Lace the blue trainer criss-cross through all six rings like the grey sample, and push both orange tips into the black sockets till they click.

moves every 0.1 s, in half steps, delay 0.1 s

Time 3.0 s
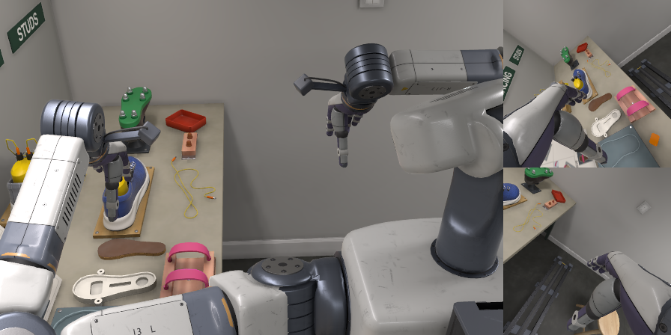C533 R541628469500600500495500600096t515488623i521606624m504606625r487607622l472604602e625588451 L439633436500600500504500400096t515512623i521394624m504394625r487393622l472396602e434618337

hold
Lm500502500
Li498500500m500519499r500511501l500502501
Li496500500m500544485r500542494l502524507
Li495500500m502555462r502564467l506554496
Lm502542456r503551448l507561468
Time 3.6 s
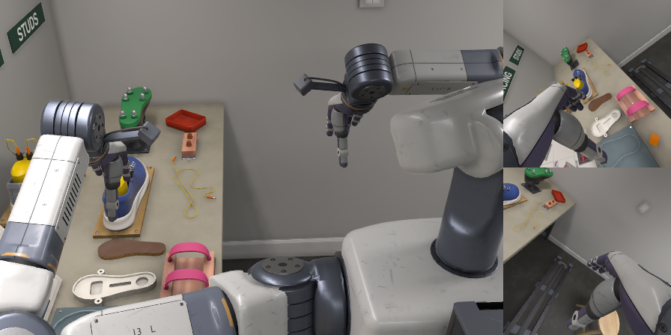C533 R541628469500600500495500600096t515488623i521606624m504606625r487607622l472604602e625588451 L439633436500600500504500400086t515512623i518395624m504427618r487422620l473410608e434618337

Li498500500m502518469r502524456l505539455
Lr501504479l501511465
Lm500501494l500499483
Lm500500495r500500498
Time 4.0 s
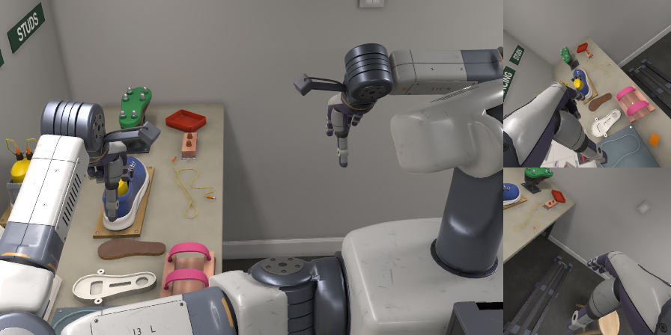C533 R541628469500600500495500600096t515488623i521606624m504606625r487607622l472604602e625588451 L439633436500600500504500400072t515512623i516395624m506456579r490461571l478461564e434618337

Rm500498500 Lr500499496l501500497
Ri498500500m500481499r500489501l500498501 Lr500499496
Ri496500500m500456485r500458494l502476507 Lr500500498
Ri495500500m502445462r502437467l506446496 Lr500500499
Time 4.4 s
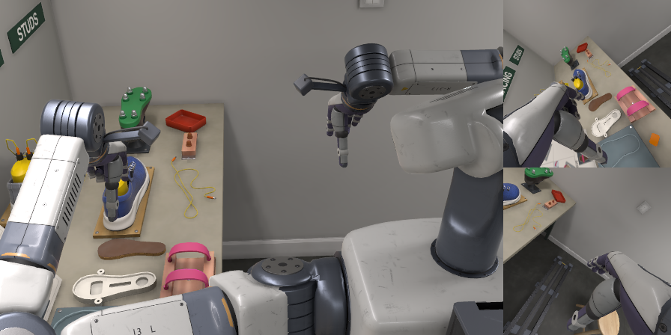C533 R541628469500600500495500600096t515488623i520606624m504594625r487600622l472602603e625588451 L439633436500600500504500400072t515512623i516395624m506456574r490460567l479461560e434618337

Rm502458456r503449447l507439468
Ri498500500m502482468r502476456l505461455
Rr501496479l501489465
Rm500499494l500501483
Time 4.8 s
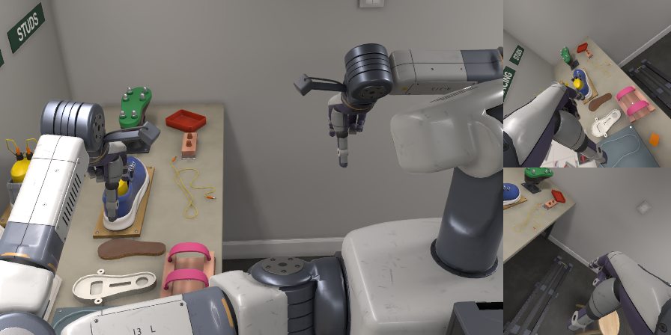C533 R541628469500600500495500600071t515488623i516604624m506544580r490540572l479538570e625588451 L439633436500600500504500400072t515512623i516395624m506456574r490460567l479461560e434618337

Rt500501500i500499500m500500496r500501495 Lt500499500i500501500
R517514503498500504500t500511501i500489501l501500497 L517508507500500497500t500488501i500511501
R543536506497500510500t500514501i500488501 L544520518498500494500t500488501i500512501
R571556511496502515500t500514499i499485495 L571532528498500490500t500485501i500515501
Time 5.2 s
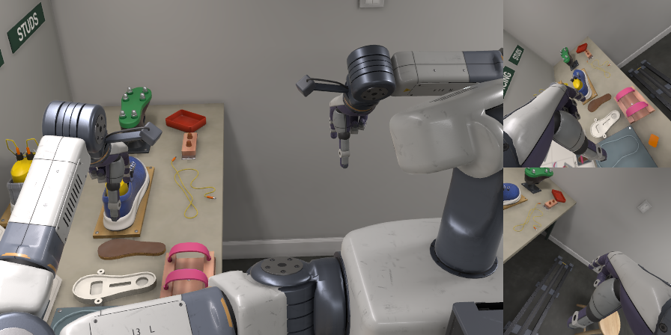C533 R542630469499600499495500600062t515494624i516598625m506544575r490540566l479539560e626588451 L441634437501600500505500400062t515506624i516402625m506456574r490460567l479461560e434618338

R586568515495502521500t500511493i500486488 L587536537498500490500t500487500i500514500
R570556512495500518500t500513485i500486483 L571530528499500491500t500487500i500514500
R535528505t500511485i501490488 L536516514t500487500i500512500
R504504499500500500500t501511489i501490494 Lt500488500i500512500
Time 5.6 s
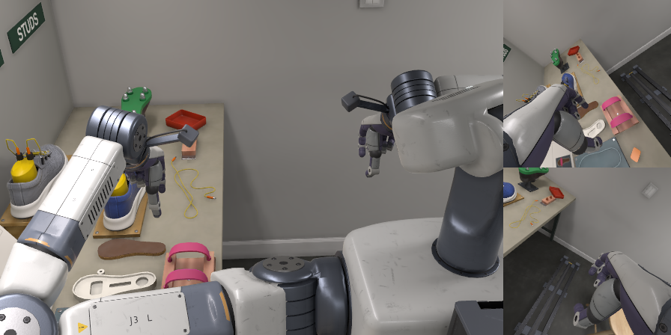C533 R557641472486599497496503600034t516512614i516578611m506544575r490540566l479539560e646599453 L456640443507600498504498400037t515489624i516419625m506456574r490460567l479461560e432618343

Rt502513495i502490499 Lt500490500i500512500
Rt501513498i501491500 Lt500491500i500511500
Rt501508498i501495498m500500498r500500499l500500499 Lt500491500i500511500
R503502500498500501500t500500499i500495500m501500500r500499500 Lt500490500i499504500
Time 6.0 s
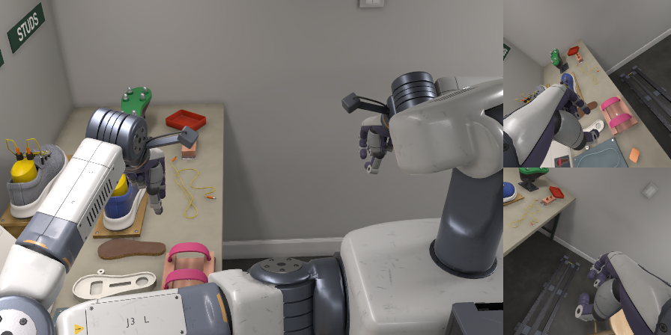C533 R556641471487599497496503600014t517526607i517567608m506544574r490540566l479539560e647599453 L456640442508600499504498400017t515477624i516433625m506456574r490460567l479461560e432618344

R495504493495502503500t500503500r500499500 Lt500491500i500505500
R488506486488502511500t500500499i501495499m500499500r500500499e506506501 Lt500494498i501508498m500500499r500500499l500500499
R481510477481504518500t500498500i500499500m499500500r500501500e508510501 Lt500501500i500501500m501500500
R478514469472506527500t500501500i500497499e514516502 Lt500491497i501509497m500500499
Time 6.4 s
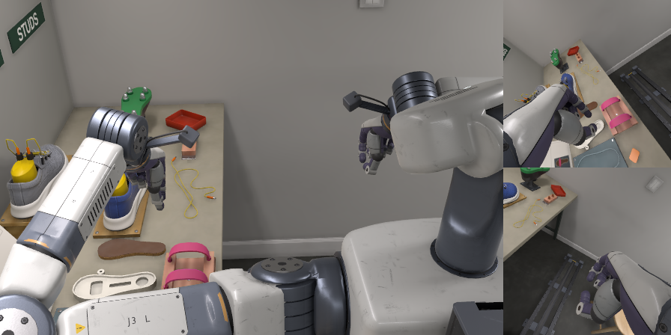C533 R555642469482598492497508600009t517529606i518562607m507543574r490540565l479539559e647600453 L456640442508600499504498400003t515467624i516442625m506456574r490460566l479461560e432618344

R473514458464508533500t501511497i502490496m500500498r500501498l500500499e517522503 Lt502477492i503520492m500500497r500500497l500500498
R469508449453512538500t501504501i500501501m500500501r500500501l500500501e520528503 Lt500502501i500498501m500500499r500500499l500500499
R463500440445518544500t500499501m500500501r500500501l500500501e524532503 Lt500502501i500498501
R460490436436522548500t500496502e527536503 Lt500507503i499492503m500500502r500500502l500500502
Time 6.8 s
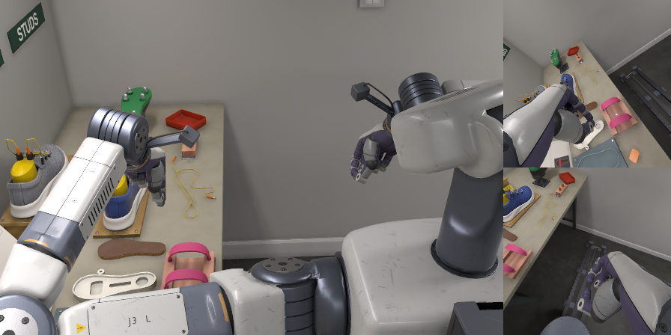C533 R548644459459585468499534594002t518534605i519559606m506543574r490540565l479539559e651604454 L456640443508600499504498400000t515462623i517446624m506456572r490460564l479461558e432618344

R461474434425526550500e530540501
R462458436415530553500e533544499 Lt500503501i499495501
R466440445403536553500e537548496
R472424461395540552500e538552495
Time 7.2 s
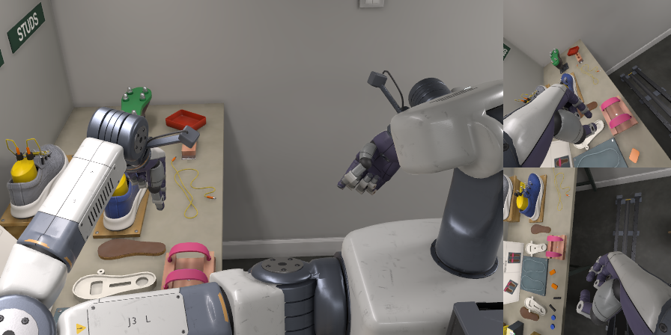C533 R539636445426540445495577563008t518531606i518563608m506543574r490541566l478539560e656612454 L456640443508600499504498400003t515466625i516440625m506456574r490460566l478461560e432619344

R482410478385544549500e539554492
R494400502374544547500e541556488
R507400531366544546500e543558484
R521406561357544544500
